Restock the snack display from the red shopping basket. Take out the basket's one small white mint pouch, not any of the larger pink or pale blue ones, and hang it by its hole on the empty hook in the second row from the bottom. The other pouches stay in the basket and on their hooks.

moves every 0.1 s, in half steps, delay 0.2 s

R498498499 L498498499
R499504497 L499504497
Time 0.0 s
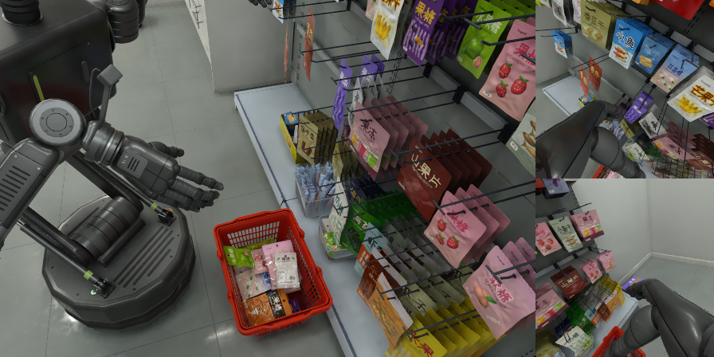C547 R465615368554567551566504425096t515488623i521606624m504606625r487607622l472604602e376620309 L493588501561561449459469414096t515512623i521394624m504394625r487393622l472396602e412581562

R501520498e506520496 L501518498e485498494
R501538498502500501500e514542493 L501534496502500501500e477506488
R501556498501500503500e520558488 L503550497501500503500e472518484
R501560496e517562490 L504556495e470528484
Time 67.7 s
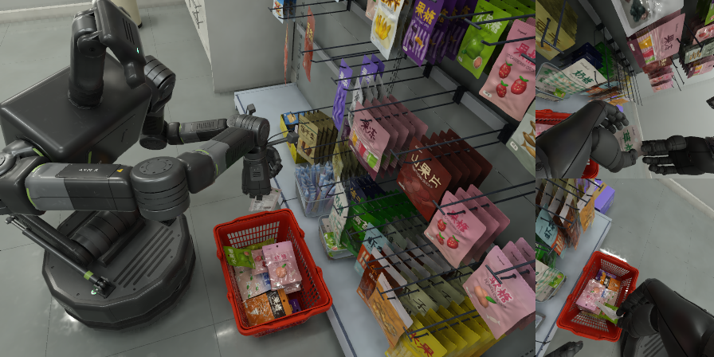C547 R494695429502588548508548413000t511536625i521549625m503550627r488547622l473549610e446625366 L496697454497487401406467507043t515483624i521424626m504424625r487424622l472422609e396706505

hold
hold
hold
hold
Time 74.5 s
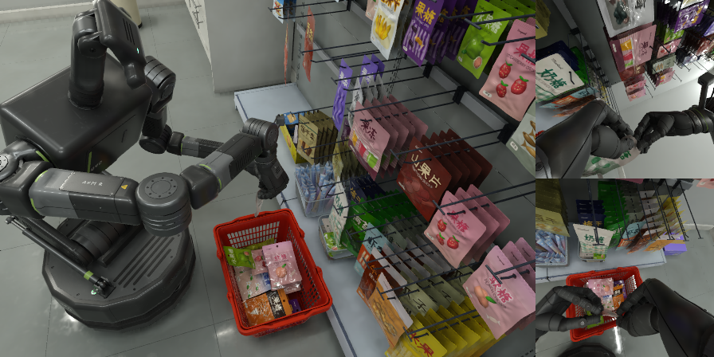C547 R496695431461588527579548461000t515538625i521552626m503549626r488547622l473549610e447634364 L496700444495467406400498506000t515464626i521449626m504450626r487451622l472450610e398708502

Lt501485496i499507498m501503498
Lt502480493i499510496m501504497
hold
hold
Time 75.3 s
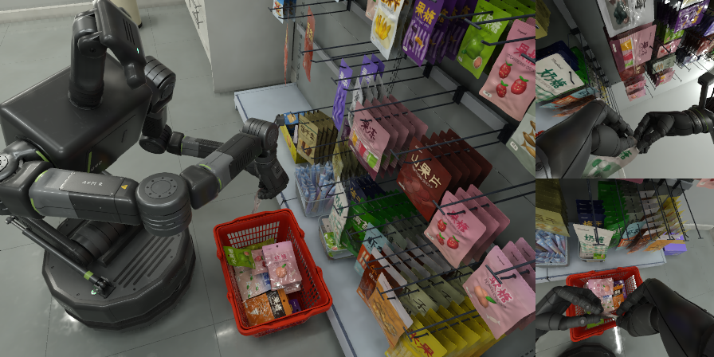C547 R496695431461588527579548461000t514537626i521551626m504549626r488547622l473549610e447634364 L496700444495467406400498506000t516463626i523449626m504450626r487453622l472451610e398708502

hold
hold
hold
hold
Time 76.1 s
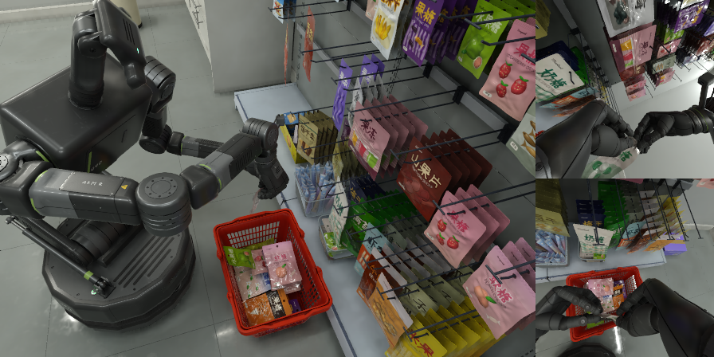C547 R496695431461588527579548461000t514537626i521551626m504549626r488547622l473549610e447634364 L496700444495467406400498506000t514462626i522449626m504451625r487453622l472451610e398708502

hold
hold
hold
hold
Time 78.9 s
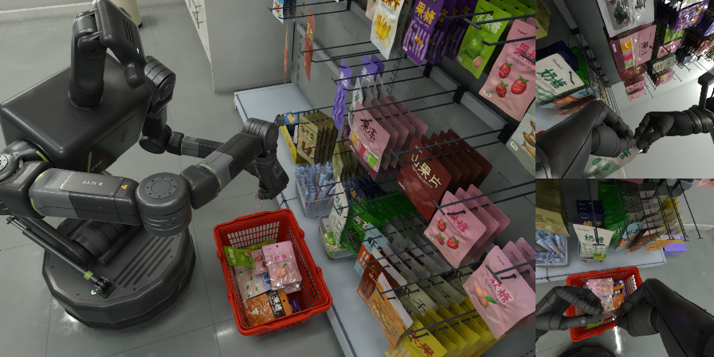C547 R496695431461588527579548461001t516537625i521552626m504554626r487555623l471555610e447634364 L496700444495467406400498506000t512464626i521452625m504450626r487453622l472451610e398708502

Ri500515498m500514499r501512498 Li500506498
Ri500507498l501506499
Ri500503499 Lt501484496
Lt501486496
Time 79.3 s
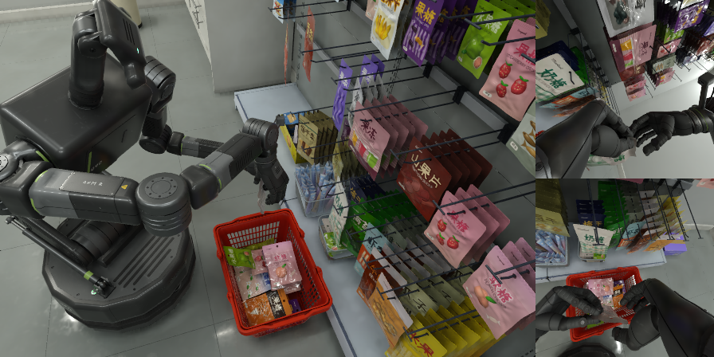C547 R496695431461588527579548461042t515518625i521575626m504575625r487577622l472577610e447634364 L496700444495467406400498506000t515464626i521452625m504451626r487453622l472451610e398708502

hold
hold
hold
R496496499
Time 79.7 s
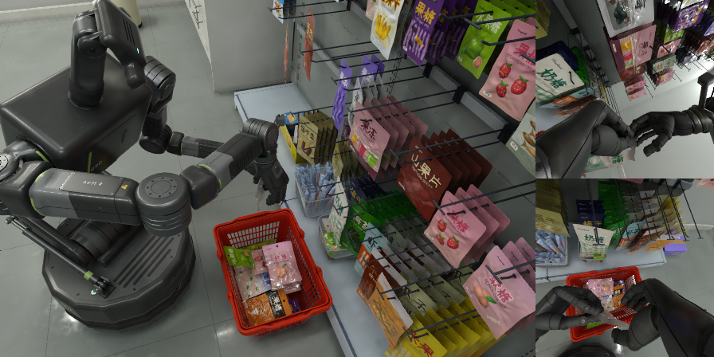C547 R496695431460588527579548461045t515517625i521576625m504577625r487577621l472579609e447634364 L496700444495467406400498506000t512461625i522452625m503449626r487453622l472451610e398708502

R496490494
R493482489 L499494504
R491472484 L502486518502498501500
R484468478 L508476539503496503500
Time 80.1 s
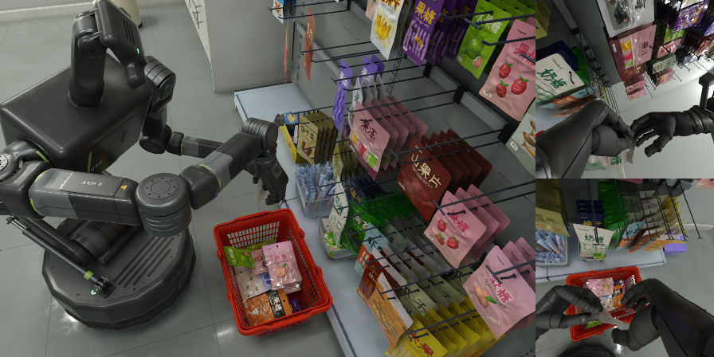C547 R495694430461588527579547461045t515517625i521576625m504577625r487577621l472579609e446633363 L496700444495467406400498506000t512462625i522451625m503450626r487453622l472451610e398708502

R478468471 L513462561505492504500
R472470465 L515452579506490506500
R462474457 L519444587508488507500
R455480451 L517444586508488507500
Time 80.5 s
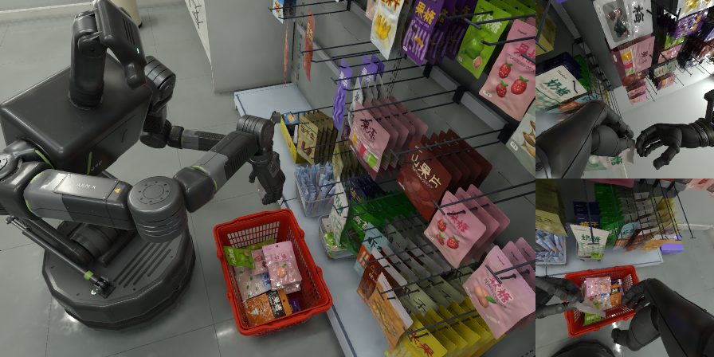C547 R492688425461588527579547461045t515517625i521576625m504577625r487577621l472579609e445630356 L499693455500470405400495501000t512462625i522451625m503450626r487453622l472451610e397704510

R450484447 L517444586508486507500e497456564
R449484447 L517444586508486509500
R449484447 L515442585508486509500
R450486447 L513442585508484509500
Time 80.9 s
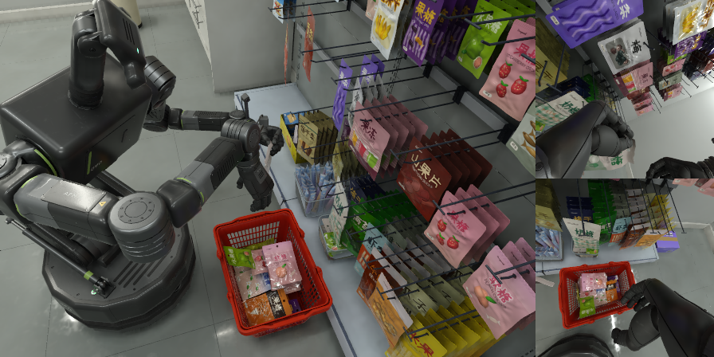C547 R484685416461588527579547461045t515517625i521576625m504577625r487577621l472579609e442628346 L502684470509475404401490493000t513462626i522451625m503450626r487453622l472451610e396698519

R460488457 L513440585508484507500
R469490468 L515438585508484507500
L514438583508484509500
R494496494 L514436583508482509500e493430552
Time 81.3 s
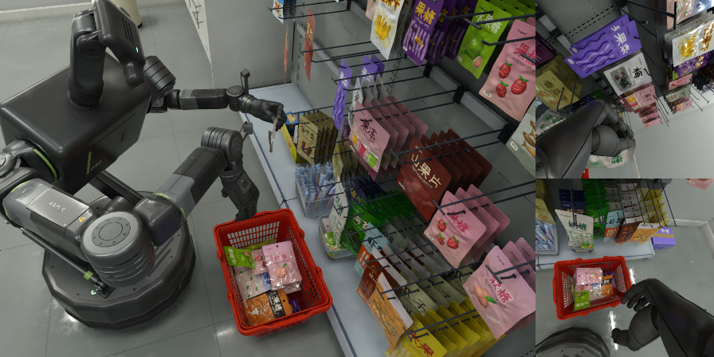C547 R475683407461588527579547461045t515517625i521576625m504577625r487577621l472579609e436627334 L506674488520482404403485482000t513462626i522451625m503450626r487453622l472451610e394687531

L512436582508480509500
R498498499 L513436580508480507500
L513432580508480507500
L513432580508480509500
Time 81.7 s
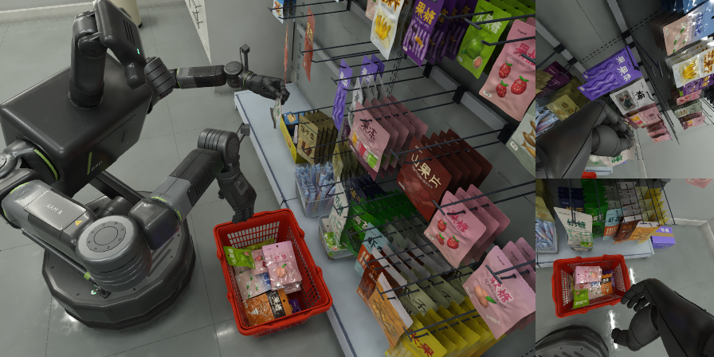C547 R474683405461588527579548461045t515517625i521576625m504577625r487577621l472579609e435627332 L510660506535490407407480468000t514462626i522450625m503450626r487453622l472451610e392671543

L513432580508478509500
L513436574506480508500e497420527
L509446560504484506500e500436519
L507460542503488503500e502462511
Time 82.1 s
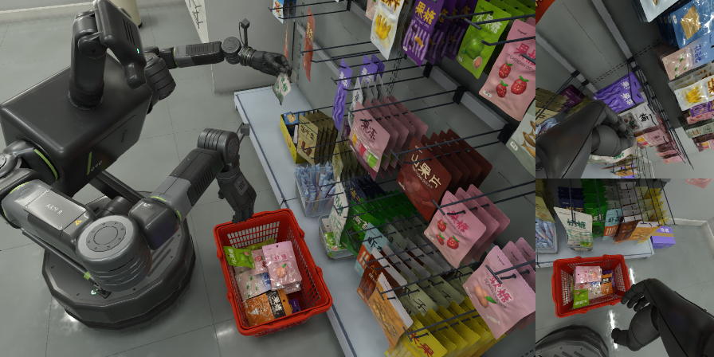C547 R474683405461588527579548461045t515517625i521576625m504577625r487577621l472579609e435627332 L513648523548498412414477454000t516463626i522450626m503450626r487453622l472451610e391655549

L501476522502492501500e505488504
L499490508
hold
hold
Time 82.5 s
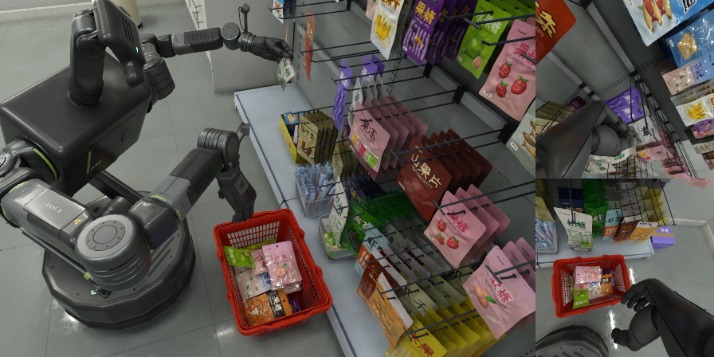C547 R474683405461588527579548461045t515517625i521576625m504577625r487577621l472579609e435627332 L515643528553500415417476449000t515462626i522451625m503451626r487453622l472451610e391650550

hold
hold
hold
L496498499
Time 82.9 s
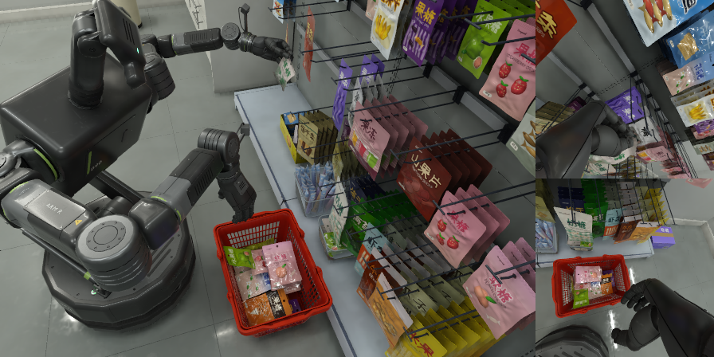C547 R474683405461588527579548461045t515517625i521576625m504577625r487577621l472579609e435627332 L515643528553500415417476449000t515462626i522451625m503451626r487453622l472451610e391650550

hold
hold
hold
hold
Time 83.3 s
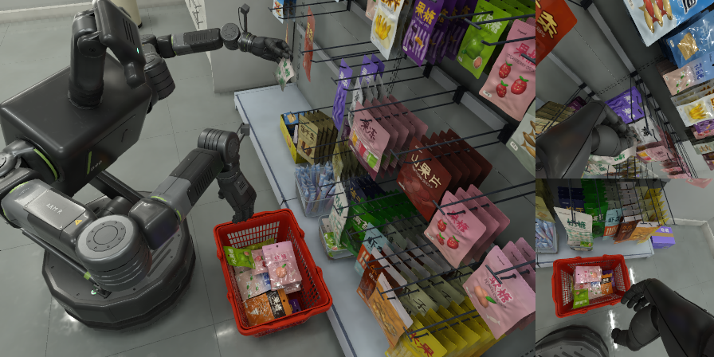C547 R474683405461588527579548461045t515517625i521576625m504577625r487577621l472579609e435627332 L515643528553500415417476449000t514462626i522451625m503451626r487453622l472451610e391651550

hold
hold
hold
hold
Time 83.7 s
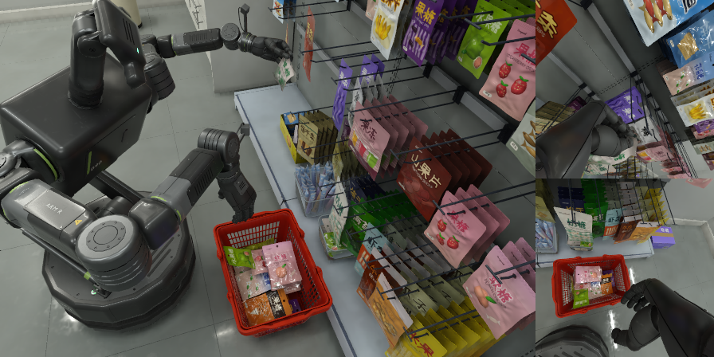C547 R474683405461588527579548461045t515517625i521576625m504577625r487577621l472579609e435627332 L515643528553500415417476449000t514462626i522450625m503451626r487453622l472451610e391651550

hold
hold
hold
hold
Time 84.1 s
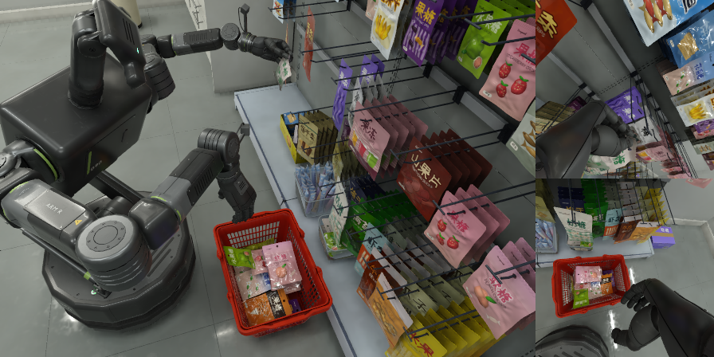C547 R474683405461588527579548461045t515517625i521576625m504577625r487577621l472579609e435627332 L515643528553500415417476449000t514462626i522451625m503451626r487453622l472451610e391651550

hold
hold
hold
hold
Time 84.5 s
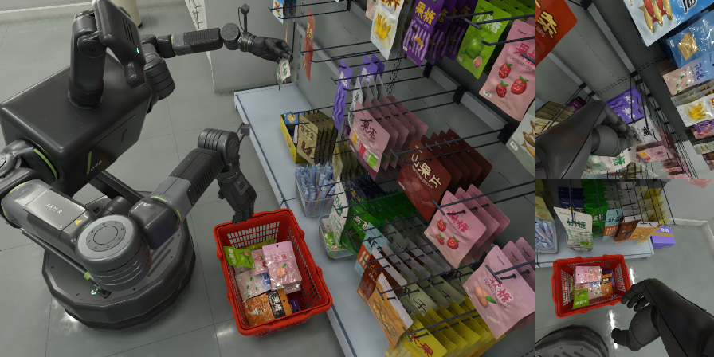C547 R474683405461588527579548461045t515517625i521576625m504577625r487577621l472579609e435627332 L515643528553500415417476449000t514462626i522451625m503451626r487453622l472451610e391651550

hold
hold
hold
hold
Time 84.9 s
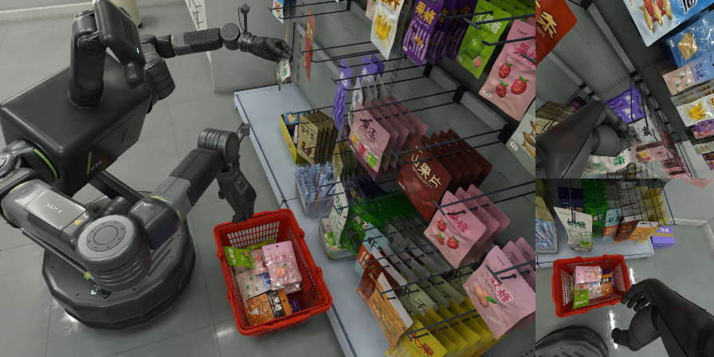C547 R474683405461588527579548461045t515517625i521576625m504577625r487577621l472579609e435627332 L515643528553500415417476449000t514462626i522450625m503451626r487453622l472451610e391651550

hold
hold
hold
hold
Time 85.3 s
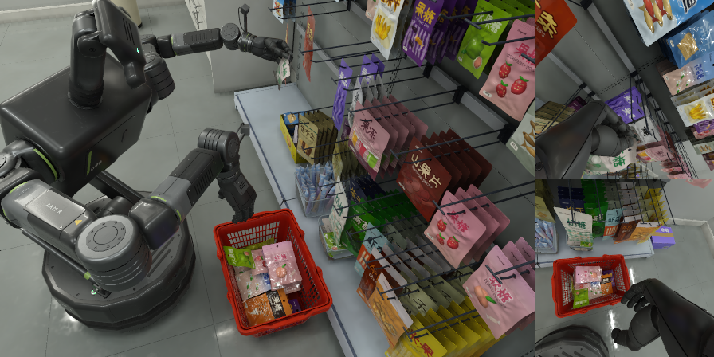C547 R474683405461588527579548461045t515517625i521576625m504577625r487577621l472579609e435627332 L515643528553500415417476449000t515462626i522450626m503451626r487453622l472451610e391651550

hold
hold
hold
hold
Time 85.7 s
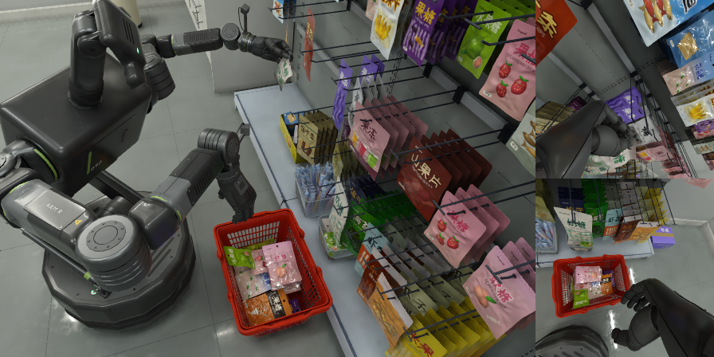C547 R474683405461588527579548461045t515517625i521576625m504577625r487577621l472579609e435627332 L515643528553500415417476449000t514462626i522451625m503451626r487453622l472451610e391651550

hold
hold
hold
L504494501
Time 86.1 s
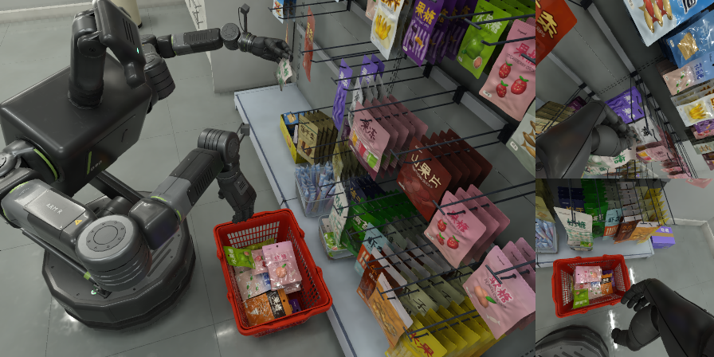C547 R474683405461588527579548461045t515517625i521576625m504577625r487577621l472579609e435627332 L515643528553500415417476449000t514462626i522451625m503451626r487453622l472451610e391651550

L512492502
L522490503
L530488506
L532488507
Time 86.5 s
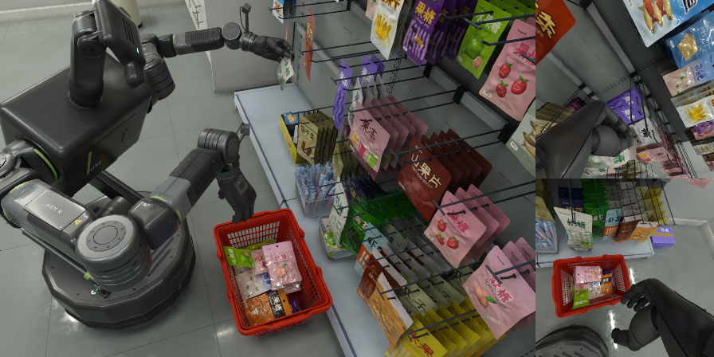C547 R474683405461588527579548461045t515517625i521576625m504577625r487577621l472579609e435627332 L516643529553500415417476449000t514462625i522451625m503451626r487453622l472451610e392650550

L532486505
L529488501
L527488496
L522488493
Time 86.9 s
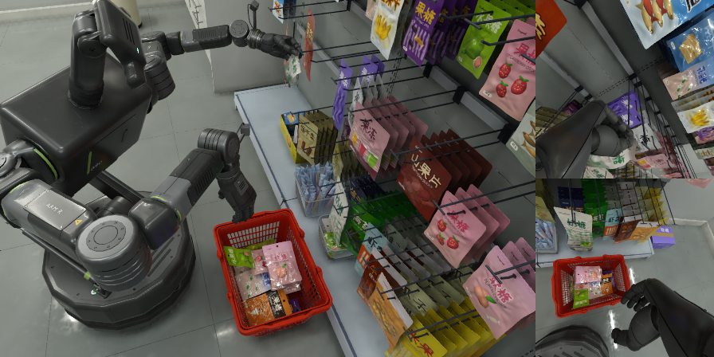C547 R474683405461588527579548461045t515517625i521576625m504577625r487577621l472579609e435627332 L524641530553500415417476449000t514462626i522450625m503451626r487453622l472451610e400648553

L520488490
L515490493
L511492493
hold
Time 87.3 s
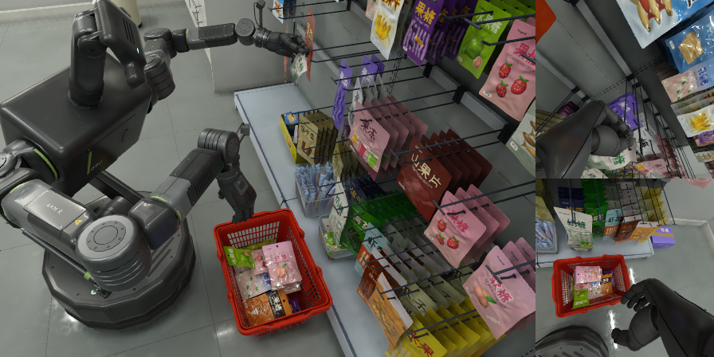C547 R474683405461588527579548461045t515517625i521576625m504577625r487577621l472579609e435627332 L528639529553500415417476449000t514461625i522450625m503451626r487453622l472451610e404647554

hold
hold
L500496500
L504496501
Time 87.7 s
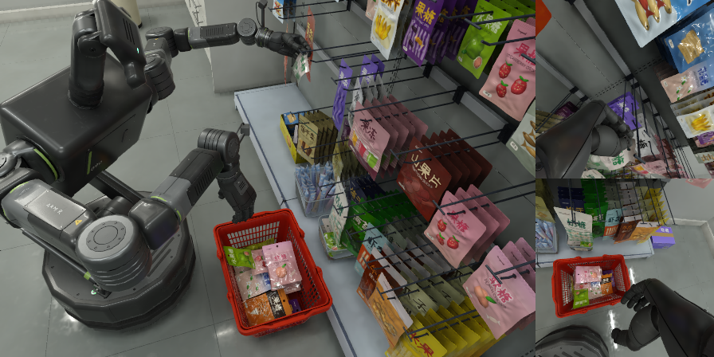C547 R474683405461588527579548461045t515517625i521576625m504577625r487577621l472579609e435627332 L529639528553500415417476449000t513461625i522451625m503450626r487453622l472451610e405646554

L507498504
L509500505
L509502505
L509502505
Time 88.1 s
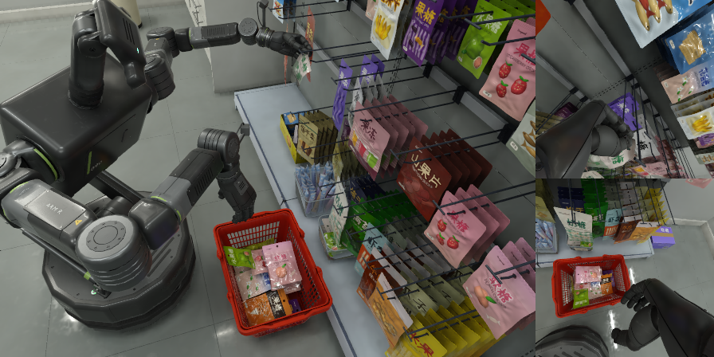C547 R474683405461588527579548461045t515517625i521576625m504577625r487577621l472579609e435627332 L531639529553500415418476449000t512461625i522451625m503450626r487453622l472451610e407646554

L509502505
L511502504
L512504502
L512504502
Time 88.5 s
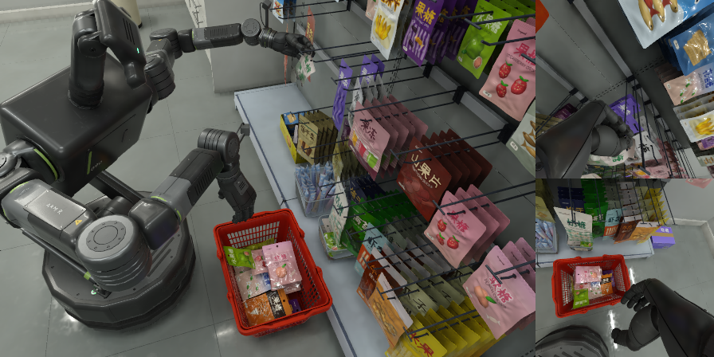C547 R474683405461588527579548461045t515517625i521576625m504577625r487577621l472579609e435627332 L533640530553500415417476449000t513461625i522450625m503450626r487453622l472451610e409647554

L509502503
L508500503
hold
hold
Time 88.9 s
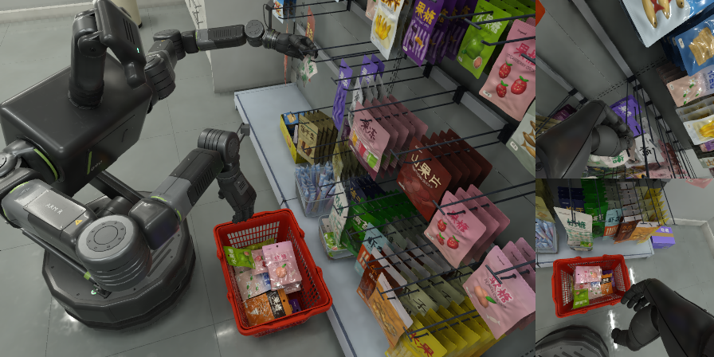C547 R474683405461588527579548461045t515517625i521576625m504577625r487577621l472579609e435627332 L535641531553500415417476449000t513462625i522451625m503451626r487453622l472451610e411648555

hold
hold
hold
hold
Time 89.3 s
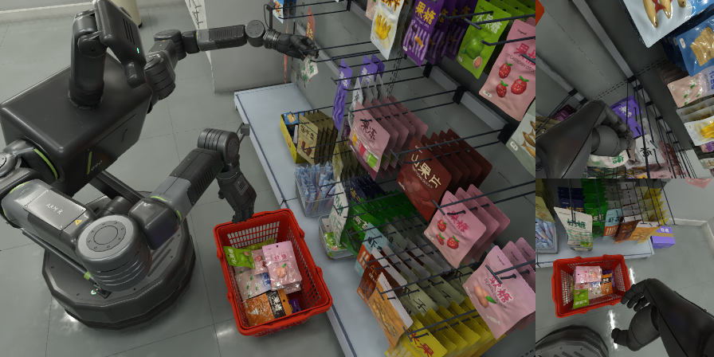C547 R474683405461588527579548461045t515517625i521576625m504577625r487577621l472579609e435627332 L536641531553500415417476449000t513462626i522451625m503451626r487453622l472451610e412648555

hold
hold
hold
hold
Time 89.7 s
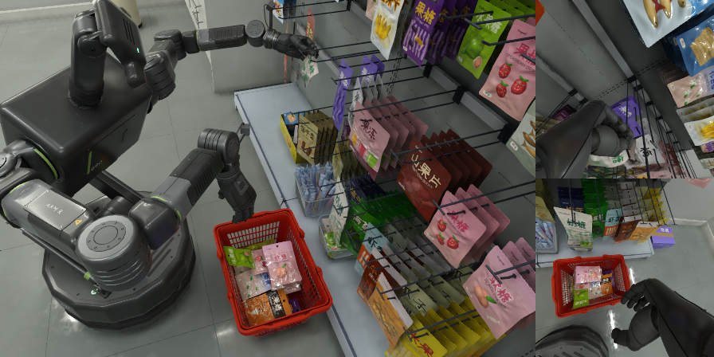C547 R474683405461588527579548461045t515517625i521576625m504577625r487577621l472579609e435627332 L536641531553500415417476449000t513462626i522451625m503451626r487453622l472451610e412648555

hold
hold
hold
hold
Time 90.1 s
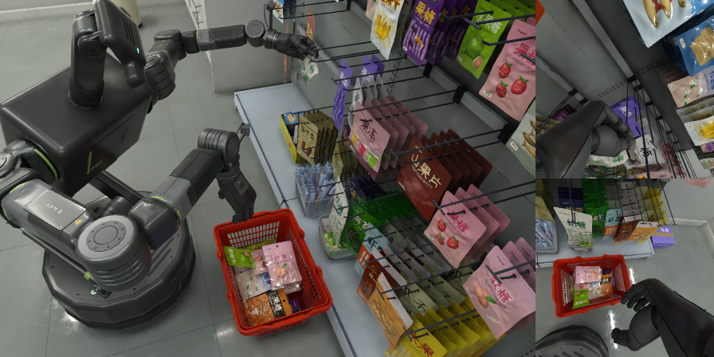C547 R474683405461588527579548461045t515517625i521576625m504577625r487577621l472579609e435627332 L536641531553500415417476449000t512462625i522451625m503451626r487453622l472451610e412648555

hold
hold
hold
hold
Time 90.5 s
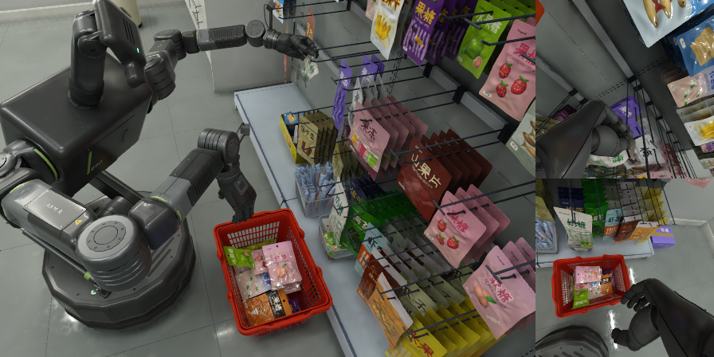C547 R474683405461588527579548461045t515517625i521576625m504577625r487577621l472579609e435627332 L536641531553500415417476449000t512462625i522451625m503451626r487453622l472451610e412648555

hold
hold
hold
hold
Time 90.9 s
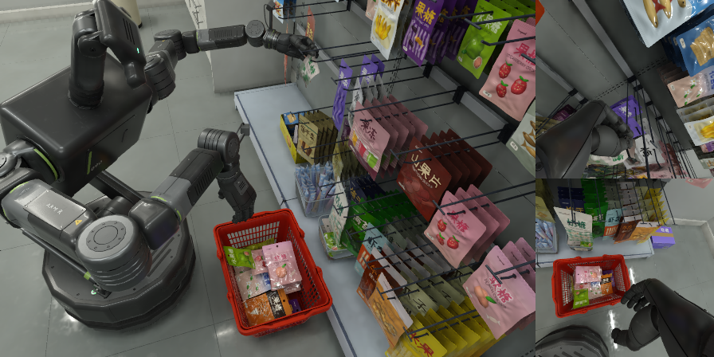C547 R474683405461588527579548461045t515517625i521576625m504577625r487577621l472579609e435627332 L536641531553500415417476449000t513462626i522451625m503450626r487453622l472451610e412648555

hold
hold
hold
hold
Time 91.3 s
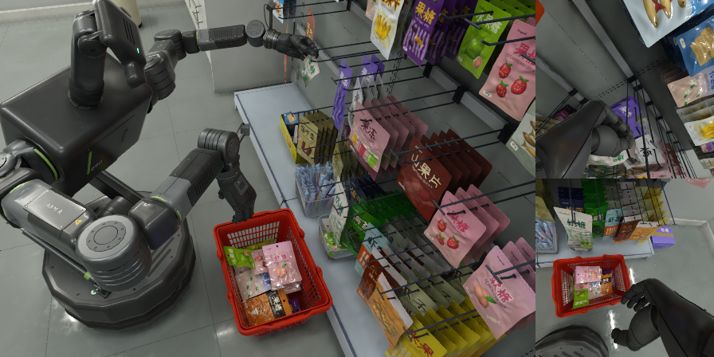C547 R474683405461588527579548461045t515517625i521576625m504577625r487577621l472579609e435627332 L536641531553500415417476449000t513462626i522451625m503450626r487453622l472451610e412648555

hold
hold
hold
hold
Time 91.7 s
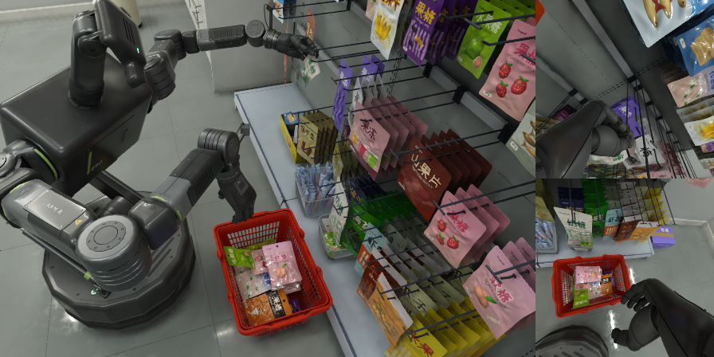C547 R474683405461588527579548461045t515517625i521576625m504577625r487577621l472579609e435627332 L536641531553500415417476449000t513462626i522451625m503450626r487453622l472451610e412648555

hold
hold
L500500500496500499500
L504502501490500499500
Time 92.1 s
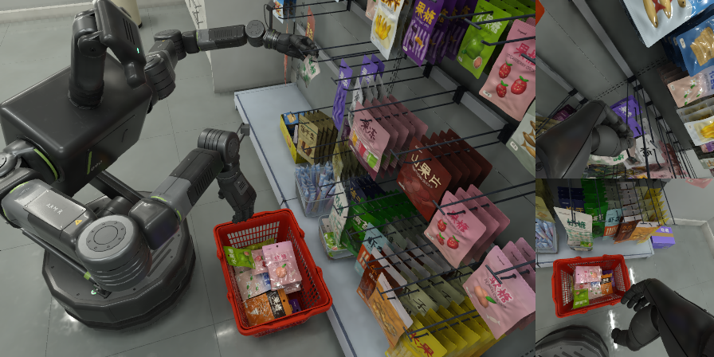C547 R474683405461588527579548461045t515517625i521576625m504577625r487577621l472579609e435627332 L536641531553500415417476449000t514462626i522451625m503450626r487453622l472451610e412648555

L507506504482500496500e512524496
L511506506479500493500e515534493
L512508508477500492500e519550487
L513506506475500492500e522556484
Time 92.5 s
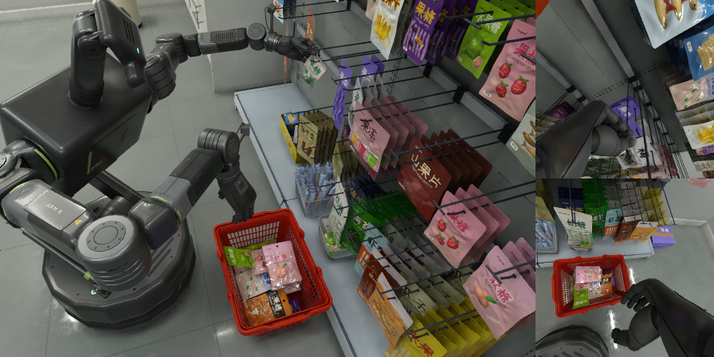C547 R474683405461588527579548461045t515517625i521576625m504577625r487577621l472579609e435627332 L537643531553492415417473451000t516462626i522450626m503449626r487453622l472451610e413651554

L511506506475500493500e524560481
L511506506477500494500
L509504505481498494500
L507502504487498495500e516534484
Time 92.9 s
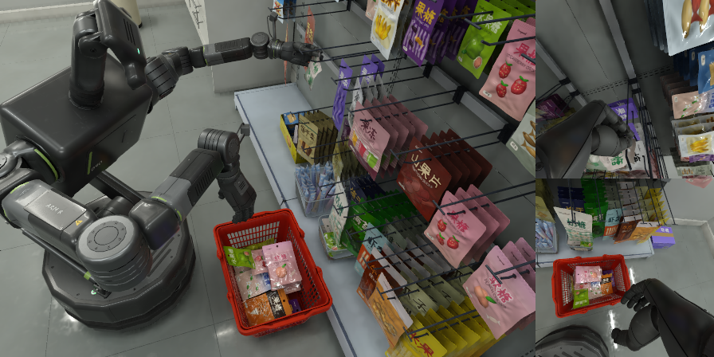C547 R474683405461588527579548461045t515517625i521576625m504577625r487577621l472579609e435627332 L540644533552473419415469456000t513461625i522451625m503450626r487453622l472451610e418664550

L503500503492500497500
L499498502
hold
hold
